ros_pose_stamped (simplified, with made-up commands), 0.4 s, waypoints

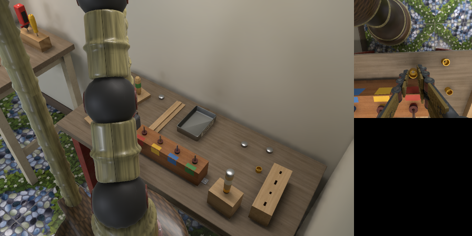R 267 356 881, 0 0 -100, -25 97 0, 21. Camera -124 -368 1871, 46 53 -72, 76 -65 1
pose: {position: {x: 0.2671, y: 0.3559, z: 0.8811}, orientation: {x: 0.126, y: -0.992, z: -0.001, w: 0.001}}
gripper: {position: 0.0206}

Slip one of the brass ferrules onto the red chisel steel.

pose: {position: {x: 0.2972, y: 0.3631, z: 0.9663}, orientation: {x: 0.125, y: -0.992, z: 0.001, w: 0.002}}
gripper: {position: 0.0000}
